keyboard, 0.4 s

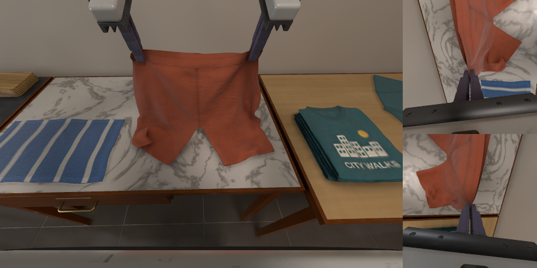R 151 209 457, -1 95 32, -2 -32 95, 4. L -175 208 449, -1 95 33, 2 33 -94, 4. Base. Head 0 52. Camera 684, 0 79 62, 100 0 0

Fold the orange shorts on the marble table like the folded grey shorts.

R> a1 r59 w17 i6 x1 L> a1 r60 w16 i5 x4
